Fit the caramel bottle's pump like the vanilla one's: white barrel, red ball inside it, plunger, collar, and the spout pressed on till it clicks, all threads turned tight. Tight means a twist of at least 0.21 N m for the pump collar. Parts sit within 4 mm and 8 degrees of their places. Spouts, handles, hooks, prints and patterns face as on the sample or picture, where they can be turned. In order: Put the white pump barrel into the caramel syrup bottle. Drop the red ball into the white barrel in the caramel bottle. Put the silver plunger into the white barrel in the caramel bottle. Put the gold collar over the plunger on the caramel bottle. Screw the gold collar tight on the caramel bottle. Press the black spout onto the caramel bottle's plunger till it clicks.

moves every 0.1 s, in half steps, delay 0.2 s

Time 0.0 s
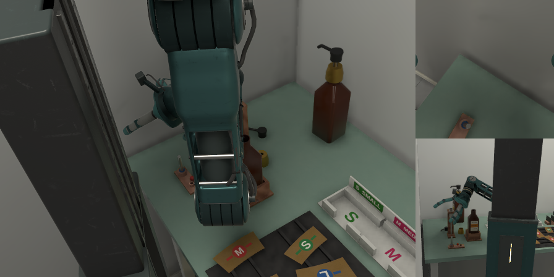C543 R449669453452570553580509560148t500416653i573542653m427542653e487648370

hold
R502494501498502499500t500506500i495497500m505497500
R506484500495504497500t500512500i490494500m510494500
R521472503490510494500t500511500i490494500m510494500
R539464507484516492500t500509500i491495500m509495500
R554462509479522491500t500506500i491495500m509495500
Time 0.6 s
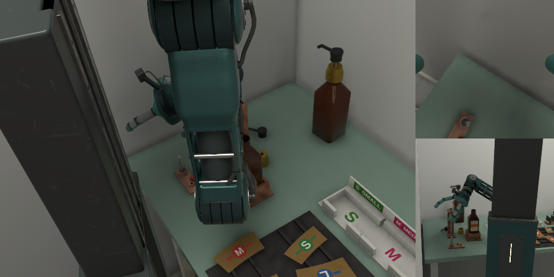C543 R451666454456573552582510557130t500427653i563537653m437537653e487648372

R562466509477528491500t500505500i491495500m509495500
R566472508478532493500t500505500i491495500m509495500
R566476508480534495500t500507500i491495500m509495500
R564478509484534496500t500508500i491495500m509495500
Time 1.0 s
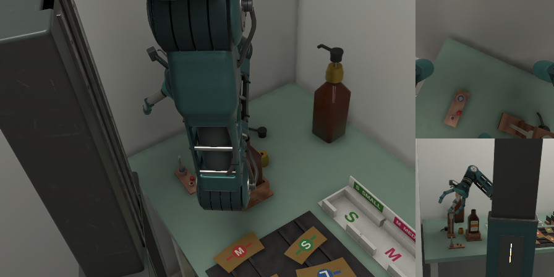C543 R464659455469583547592512538109t500434653i553531653m447531653e488648380

R562480509485536498500t500508500i490494500m510494500
R562484509487538499500t500508500i490494500m510494500
R562486509489538499500t500508500i490494500m510494500
R562486509490538500500t500508500i489494500m511494500
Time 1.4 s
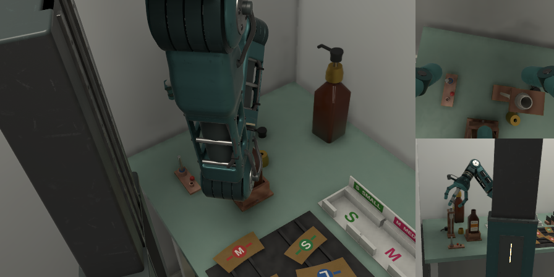C543 R477655457482588543598514512085t500444653i542524653m458524653e490647384

R562486507492538502500t500509500i489494500m511494500
R564488509492538502500t500512500i489494500m511494500
R564490509492538502500t500512500i489494500m511494500
R564490509494538501500t500513499i495497499m505497499
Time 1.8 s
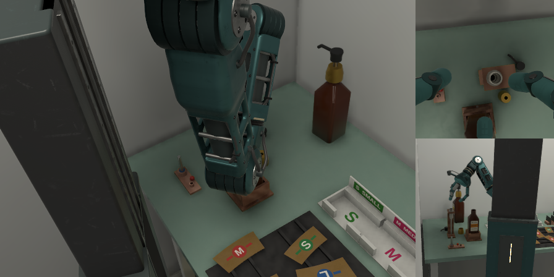C543 R491653459493591541598515484058t500456653i529517653m471517653e493647387

R566490508494538501500t500513499i496498499m504498499
R570490509494538500500t500502499i497498499m503498499
R577492512496538499500t500508497i485492494m515492494
R581496511496538499500t500502500i499500500m501500500
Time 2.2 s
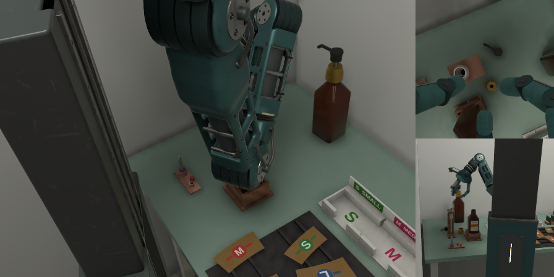C543 R505650460502593537589515457038t500470652i523513652m477513652e497646391

R583498510495534497500
R568504510497526497500t500501502
R545510507497516497500t500501500i499500500m501500500
R523510502500508498500t500513495i483490492m517490492
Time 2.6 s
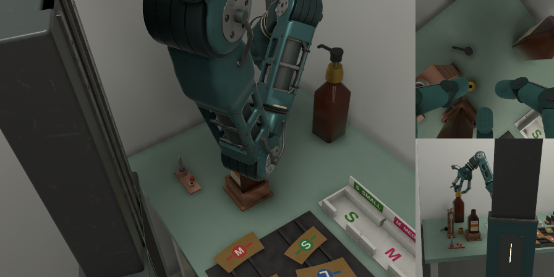C543 R520650462511594533578513438033t500472652i520512652m480512652e501645394

Rt500502500i501501500m499501500
Rt500506499i495497498m505497498
Rt500495503i510506504m490506504
hold
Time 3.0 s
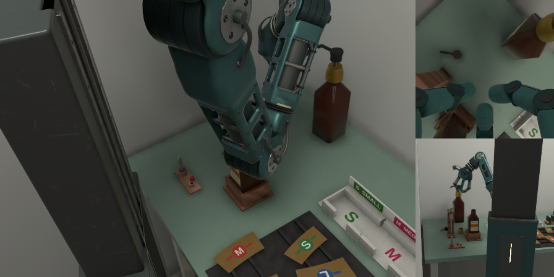C543 R525652463513594532574512434020t500479651i514508649m486508649e502644394

B497500500
B489500500
B478500500
B466500499
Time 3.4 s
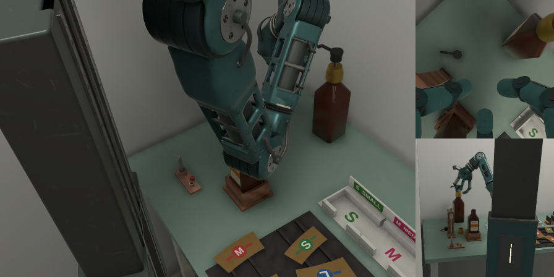C543 R525652463513594532574512434033t500475653i521512652m479512652e502644394

B456500499
B447500499
B440500499
B435500499
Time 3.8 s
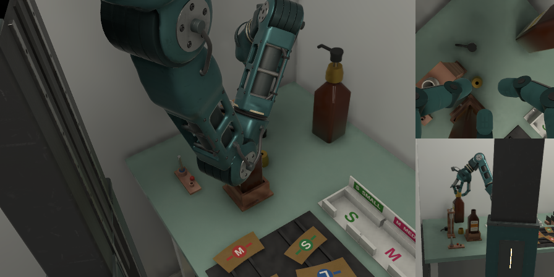C543 R510652460513594532574512434033t500475653i522513652m478513652e489644391

B432500499
B431500499
B431500499
B434500499
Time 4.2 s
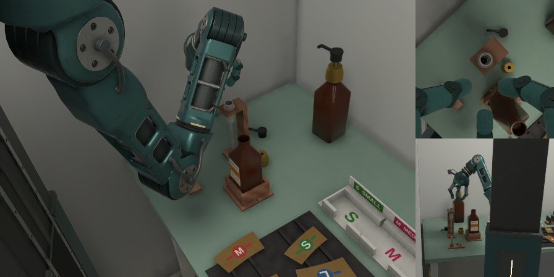C543 R483652454513594532574512434034t500475653i522513652m478513652e463644386

B439500499
B446500499
B454500499
B463500499
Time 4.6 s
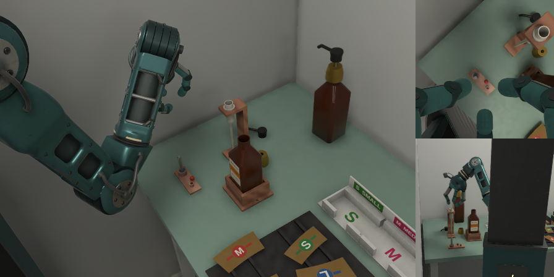C543 R456651448514594532574512434034t500475653i522513652m478513652e436644380

B474500500
B486500500
hold
hold
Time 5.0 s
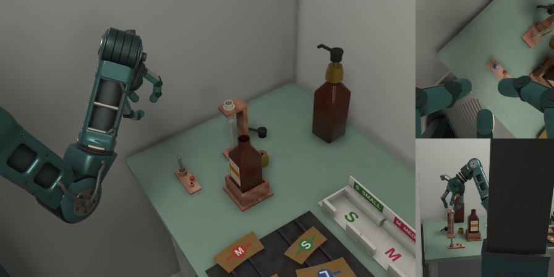C543 R442651445514594532574512433034t500475653i522513652m478513652e419644377

hold
hold
hold
hold
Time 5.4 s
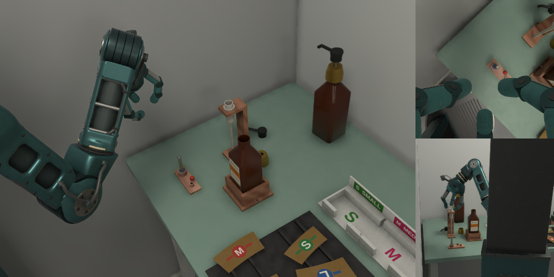C543 R443652446513594532574512433034t500475653i522513652m478513652e419644377

hold
hold
hold
hold
